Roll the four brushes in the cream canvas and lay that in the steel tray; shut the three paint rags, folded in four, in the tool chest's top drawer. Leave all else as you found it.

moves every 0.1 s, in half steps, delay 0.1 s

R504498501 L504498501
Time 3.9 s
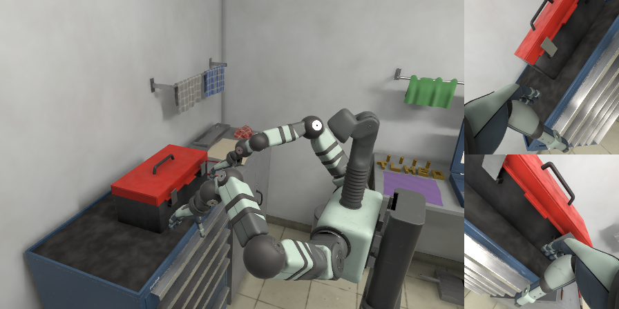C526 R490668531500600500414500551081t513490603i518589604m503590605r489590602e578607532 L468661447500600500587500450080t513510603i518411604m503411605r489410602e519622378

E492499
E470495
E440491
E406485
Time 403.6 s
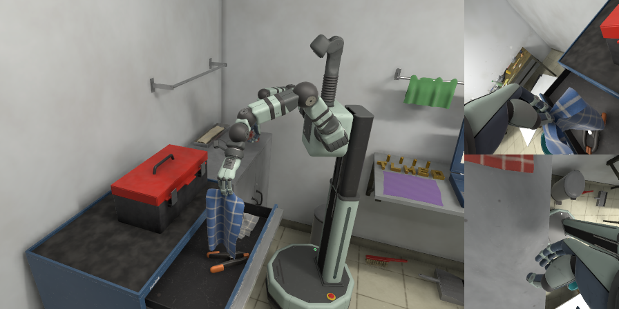C526 R525683684428559464564577498024t513521604i518557605m503558605r489558602e593624733 L495642474500600500535500594000t513471606i519459605m504457607r490462602e565572523

hold
hold
L502498504
hold
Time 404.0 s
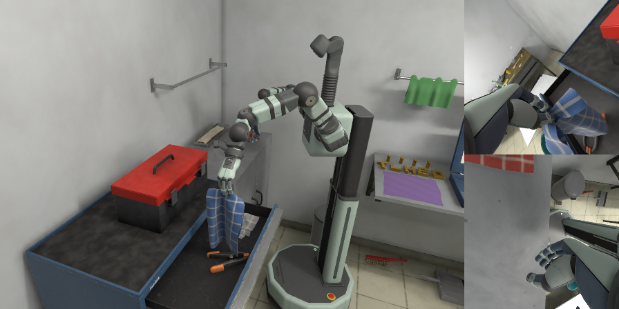C526 R525683684428559464564577498024t513521604i518557605m503558605r489558602e593624733 L495642474500600500535500594000t513471606i519459605m504457607r490462602e565572523

hold
hold
hold
hold
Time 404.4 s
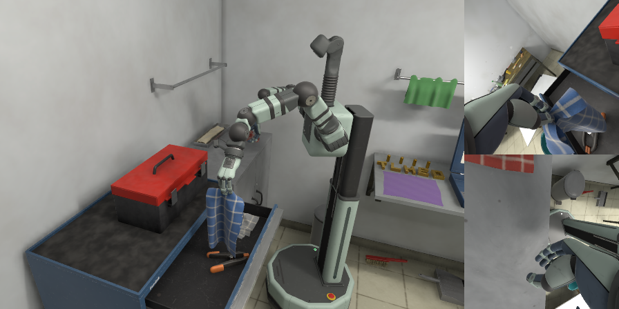C526 R525683684428559464564577498024t513521604i518557605m503558605r489558602e593624733 L494642475500600500535500594000t513471606i519459605m504457607r490462602e565572523

hold
hold
L500500494
L498500486
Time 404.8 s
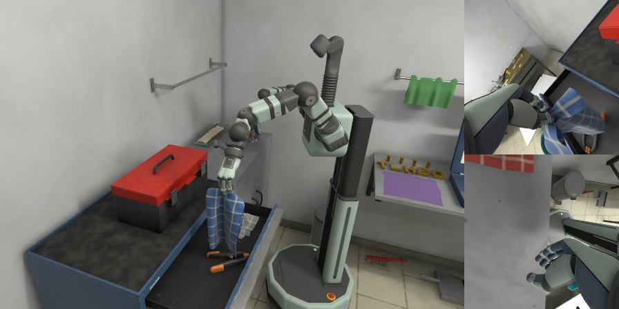C526 R525683684428559464564577498024t513521604i518557605m503558605r489558602e593624733 L494642475500600500535500594000t513471606i519459605m504457607r490462602e565572523

L496502478
L492502474
L492504472
L492504474
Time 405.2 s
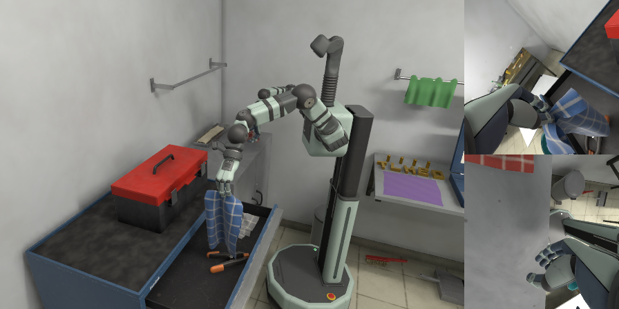C526 R525683684428559464564577498024t513521604i518557605m503558605r489558602e593624733 L493643471500600500535500594000t513471606i519459605m504457607r490462602e564574522

L496508480
L498508488500500500500
L502512498
L504516506
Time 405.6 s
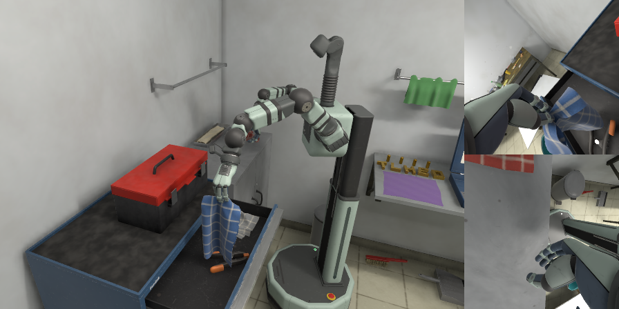C526 R525683684428559464564577498024t513521604i518557605m503558605r489558602e593624733 L491644467500600500535500594000t513471606i519459605m504457607r490462602e561578521

L508518514
L510520520
L512522524
L512522524
